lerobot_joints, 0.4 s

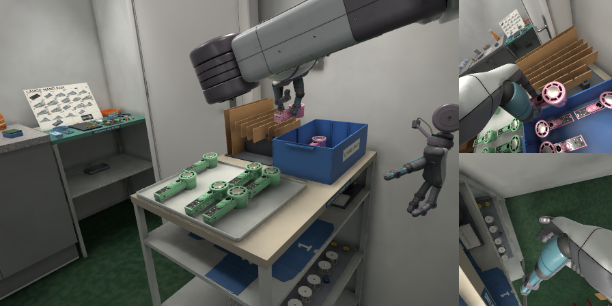R joints -17 13 -5 137 26 -97 142, 302 -120 788, 39 72 -58, -41 -42 -81, 119, tips 21 -14 152, 30 130 154, 6 130 155. L joints 82 30 -79 112 37 -98 92, 661 0 1024, -1 -4 -100, -96 -29 2, 9, tips 21 -38 153, 24 -80 154, 9 -56 79. Torso joints 540. Base. Camera -59 763 1237, 78 -54 -33, -58 -81 -7
{"right_j1.pos": -17.1, "right_j2.pos": 13.2, "right_j3.pos": -5.5, "right_j4.pos": 137.2, "right_j5.pos": 26.1, "right_j6.pos": -96.6, "right_j7.pos": 142.0, "right_grip.pos": 100, "right_thumb_x.pos": 21.3, "right_thumb_y.pos": -13.6, "right_thumb_z.pos": 151.9, "right_index_x.pos": 29.9, "right_index_y.pos": 129.6, "right_index_z.pos": 153.6, "right_middle_x.pos": 5.7, "right_middle_y.pos": 130.3, "right_middle_z.pos": 154.5, "left_j1.pos": 82.2, "left_j2.pos": 30.1, "left_j3.pos": -78.8, "left_j4.pos": 112.4, "left_j5.pos": 37.2, "left_j6.pos": -97.9, "left_j7.pos": 92.2, "left_grip.pos": 8, "left_thumb_x.pos": 21.1, "left_thumb_y.pos": -38.1, "left_thumb_z.pos": 152.8, "left_index_x.pos": 24.0, "left_index_y.pos": -79.6, "left_index_z.pos": 154.4, "left_middle_x.pos": 9.1, "left_middle_y.pos": -55.7, "left_middle_z.pos": 78.5, "t1.pos": 539.9, "forward.pos": 0.0, "left.pos": 0.0, "turn_left.pos": 0.0}

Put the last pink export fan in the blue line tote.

{"right_j1.pos": -17.1, "right_j2.pos": 13.2, "right_j3.pos": -5.5, "right_j4.pos": 137.2, "right_j5.pos": 26.2, "right_j6.pos": -96.6, "right_j7.pos": 142.0, "right_grip.pos": 100, "right_thumb_x.pos": 21.2, "right_thumb_y.pos": -13.5, "right_thumb_z.pos": 151.9, "right_index_x.pos": 30.0, "right_index_y.pos": 129.5, "right_index_z.pos": 153.6, "right_middle_x.pos": 5.7, "right_middle_y.pos": 130.2, "right_middle_z.pos": 154.5, "left_j1.pos": 81.5, "left_j2.pos": 18.9, "left_j3.pos": -80.7, "left_j4.pos": 110.4, "left_j5.pos": 34.8, "left_j6.pos": -104.2, "left_j7.pos": 99.1, "left_grip.pos": 0, "left_thumb_x.pos": 23.2, "left_thumb_y.pos": -54.4, "left_thumb_z.pos": 148.2, "left_index_x.pos": 26.2, "left_index_y.pos": -63.8, "left_index_z.pos": 149.5, "left_middle_x.pos": 9.1, "left_middle_y.pos": -55.8, "left_middle_z.pos": 78.4, "t1.pos": 539.7, "forward.pos": -0.1, "left.pos": 0.1, "turn_left.pos": 0.0}
